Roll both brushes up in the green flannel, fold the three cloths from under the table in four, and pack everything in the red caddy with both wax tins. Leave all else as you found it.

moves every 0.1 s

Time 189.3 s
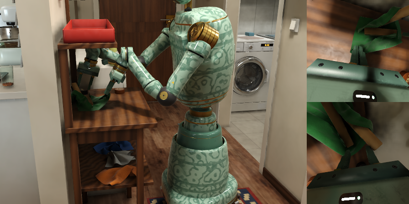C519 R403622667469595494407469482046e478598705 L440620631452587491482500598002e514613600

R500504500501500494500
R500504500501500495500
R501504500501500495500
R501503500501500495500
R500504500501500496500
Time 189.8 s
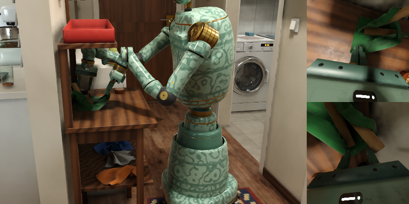C519 R404624667480598497404480482046e474593704 L440620631452587491482500598002e514613600

R500503500501500497500
R500502499500500498500
Re496497503
R500501500
hold
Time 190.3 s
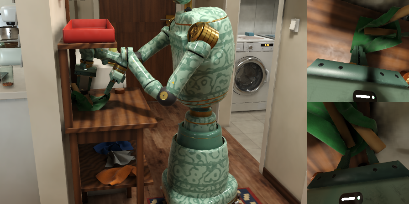C519 R403625667482598497403482482046e473591704 L440620631452587491482500598002e514613600

hold
R503501501
R505501501500500500497
R506501501
R506501501
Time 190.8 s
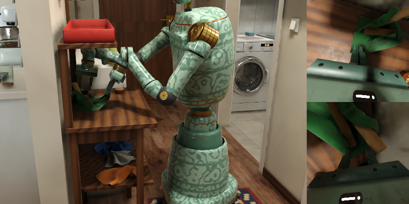C519 R405625667482598497403482481043e473593705 L440620631452587491482500598002e514613600

R506501501
R506501501500500501496
R506501501
R507501501
R506501501
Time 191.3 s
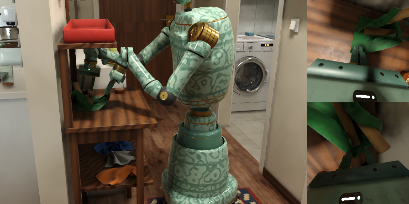C519 R408625668481598497404481482039e475596707 L440620631452587491482500598002e514613600

R506502501499500501495
R505502501
R505502501
R504501500
R503502499500500501500
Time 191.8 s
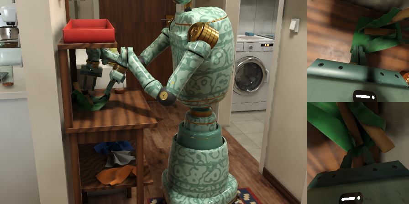C519 R410625668480598496404480482034e477598708 L440620631452587491482500598002e514613600

R502502497
R503502495500500501497
R503502493
R503503491500500501500
R503503490
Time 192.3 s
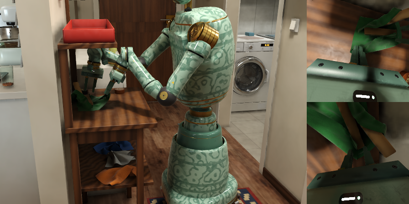C519 R412626665478598496404478482031e478599706 L440620631452587491482500598002e514613600

R503503489499500501500
R503503490
R503504492500500502500
R502504494
R501504496
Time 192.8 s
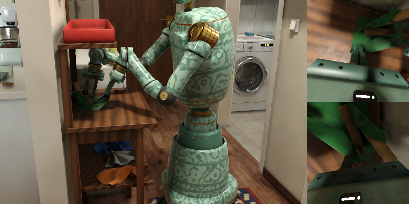C519 R413628660477597496405476481031e481600703 L440620631452587491482500598002e514613600

R501504498
R502505499
R501505500
R501504500
hold
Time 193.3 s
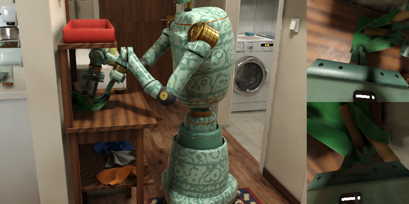C519 R413630660477597496405476482031e482600702 L440620631452587491482500598002e514613600

hold
R500501499500500500496
hold
hold
R501500501
R501500501500500500496
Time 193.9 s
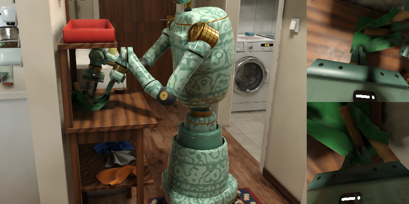C519 R413630660477597496405476482027e482600702 L440620631452587491482500598002e514613600

hold
hold
R500501500500500500495
R501501500
R501501500500500500497
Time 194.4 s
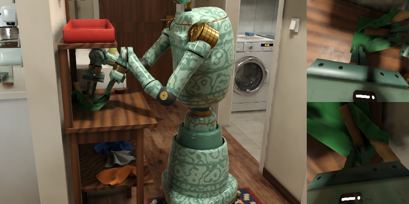C519 R413630660477597496405476482018e482600702 L440620631452587491482500598002e514613600

hold
R500501500500500500496
R501500500
R501500500
hold
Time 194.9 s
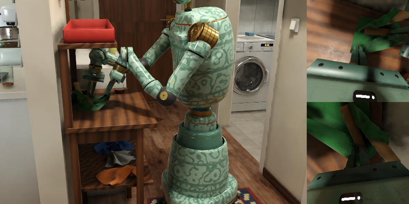C519 R413630660477597496405477482011e482601702 L440620631452587491482500598002e514613600

hold
hold
R501501500500500501496
hold
hold
hold
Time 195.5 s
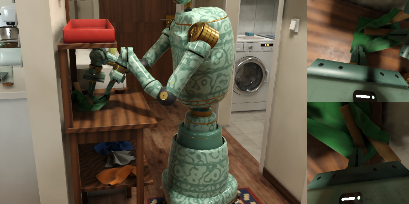C519 R414630660476597496405476482004e482601702 L440620631452587491482500598002e514613600

R500501500500500500495
hold
hold
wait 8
Le496495491
Re497499503 Le489487476
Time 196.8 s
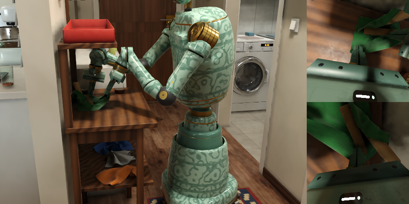C519 R413630660476597496405476482002e482601702 L440620632451587491482500598002e514613599

L500500500e483479465
Le481474463
L500501501e481470465
Le481467467
Le482464470
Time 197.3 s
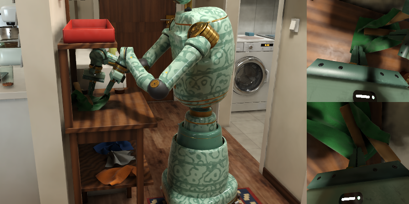C519 R413630660476597496405476482002e482601703 L440620632451587490481501598002e504599581

R501500501 L501501500e485468477
R502498503 Le492481487
R503497505499500501500 L502501500
R503496506499500502500 L502501499
R504496506 L502502499
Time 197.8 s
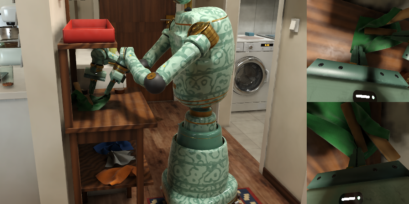C519 R415628662474597495405474482002e482602705 L440620631452587491481500598002e501591575

R504496505500500502500 L502502499
R504496506500500502500 L502502500501500499500
R504496507500500502500 L502502500
R505496507499500502500 L503502500
R506496507499500502500 L503502499
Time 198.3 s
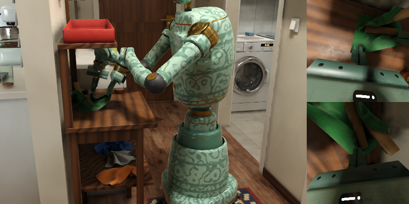C519 R416626665471596494406471482002e483605709 L441621631453588492481499598002e501591574

R506496508499500503500 L503503499
R507497507500500503500 L503503499500500499500
R507498507500500503500 L504503500
R507497507 L504502500
R509498508499501502500 L504503500
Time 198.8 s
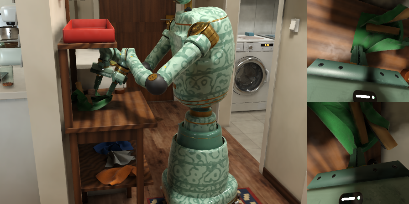C519 R420623669466594493408466482002e486608713 L443622631453588492481500598002e502592574

R509499508499501503500 L504503500500499499500
R510500507 L505504500
R511501507500500501500e502504512 L505504500500500498500
R512502507e501504514 L505504500500500498500
R513503507 L506504500500500497500
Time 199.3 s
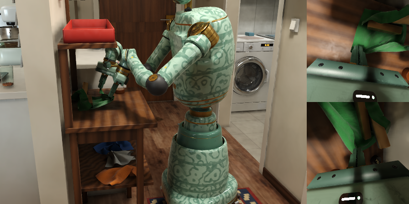C519 R426623672464593493409463483002e488612719 L445624631456589491481500598002e503592574

R514504508500500499500 L507504501501500497500
R515504508 L507504501501500497500
R516504508500500499500 L507505501501500497500
R517504508500500499500 L507505501500500497500
R517505508501500499500 L508505501500500497500
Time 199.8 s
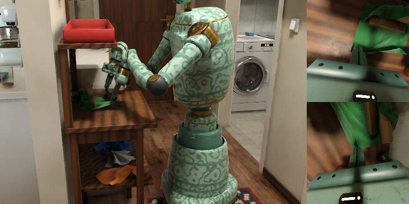C519 R434625677465593493408464483002e492614725 L449626631461592492481500598002e503593573

R517505507 L509505502501500497500
R517505506500500499500 L509506502501500497500
R517506505 L509506501501500497500
R517506505500500498500 L509505501500500497500
R516506504e500499513 L510505501500500497500
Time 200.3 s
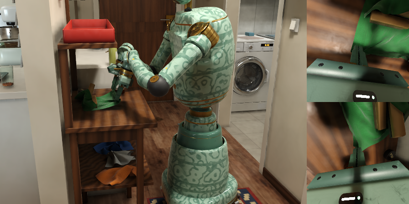C519 R443627679467594493407466483002e496617731 L453628632466594493481500598002e504593573

R514505503501500498500e498498512 L510505501501500497500
R514506502501500497500 L510506500501500496500
R514506502501500496500 L510506500501500496500
R513507502501500496500 L511506500500500496500
R512506501500500496500 L512506501500500497500
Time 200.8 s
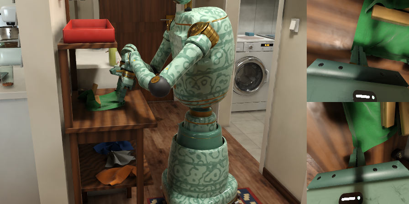C519 R450630680472596495406471483002e496617735 L459630632472596494481500598002e506594572

R512506500500500496500 L512506501501500497500
R512506500501499497500 L512506500501500496500
R512507501501499497500 L512505500501500496500
R511506501501500497500 L512505501501500496500
R511505501500500496500 L511505501500500497500
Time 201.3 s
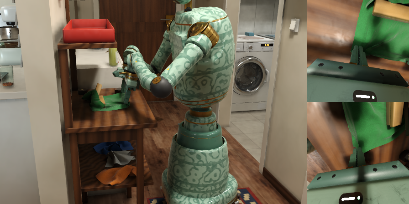C519 R455632681477597496404477482002e497617737 L464632632477597496481500598002e507594570

R510505500500500497500e494496508 L511505500500500497500
R510505500501500497500 L511504500501500497500
R510504501501500497500 L510504500501500497500
R510503501500500497500 L509504501500500497500
R510503501500500497500e495496506 L509503501500500497500
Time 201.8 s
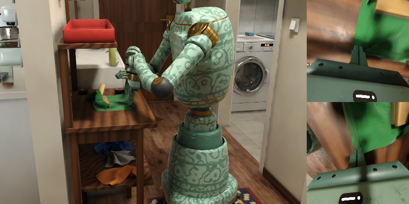C519 R461634681483598496403482482002e496616740 L470634632483598496481500598002e508595569

R509503500501500497500e493495507 L509503501501500498500
R509503500501500497500e494495505 L509503500501500498500
R509503500e497498504 L509503500500500497500
R508503501500500498500e498499504 L508502500500500497500
R508503501500500497500e497498503 L507502500
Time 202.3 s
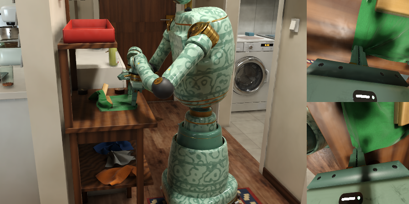C519 R465635681487599497403487482002e494615742 L474635633487599497481500598002e509595569

R508502500e496497503 L507503500501500498500
R507502500501500498500 L508503500
R506502500501500498500 L507502501500500498500
R506502500500500498500 L506502501500500498500
R506502500500500498500 L506502501500500498500
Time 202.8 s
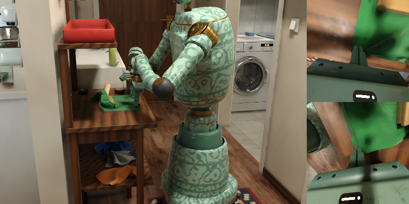C519 R468636681490600498402490482002e493614743 L477636633490599498481500598002e510595568

R505502501 L506502500
R504501500500500499500 L504501500500500499500
R503501500 L502501500
hold
hold
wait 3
